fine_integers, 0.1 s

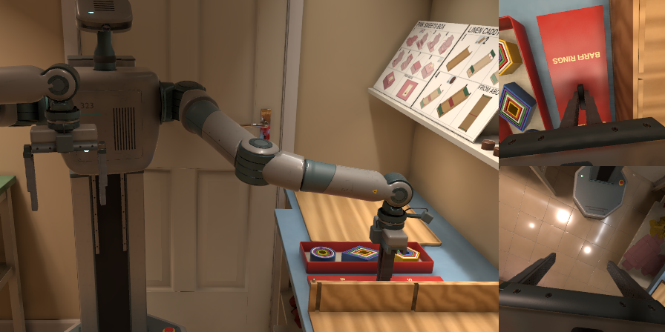R 510 -115 274, 0 0 -100, 0 100 0, 128. L 634 625 26, -1 0 -100, 96 -27 -1, 14. Base. Camera 1619 -95 694, -90 32 -30, 32 95 4
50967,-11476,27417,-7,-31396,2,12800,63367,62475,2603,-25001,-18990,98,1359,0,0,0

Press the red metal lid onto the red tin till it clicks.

50983,-11460,27410,-7,-31406,-7,12800,63323,62520,3163,-25001,-18995,79,0,-1,-2,-4
